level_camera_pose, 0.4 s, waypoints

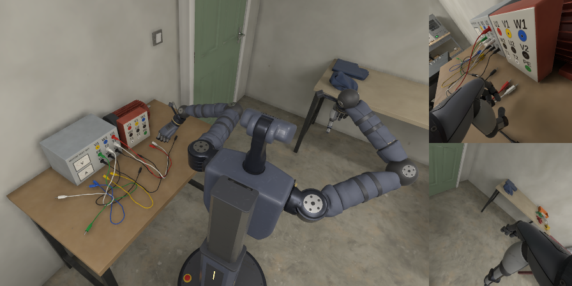R 569 711 929, 0 100 0, 49 0 87, 96, tips 15 -12 123, 21 106 124, 4 106 125, -13 107 122, -28 104 102. L -223 1065 1160, -14 98 16, 75 0 66, 6, tips 18 -32 106, 18 -62 107, 6 -44 74, -10 -40 66, -21 -39 60. Base. Camera 1107, 4 68 73, 100 -7 0
R642678482500600500549500587096t500500500i500500500m500500500r500500500l500500500 L444766540486598516575500566006t500500500i500500500m500500500r500500500l500500500 B500500500

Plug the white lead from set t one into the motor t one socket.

L438769536482598510545500589007r500500499l500500499
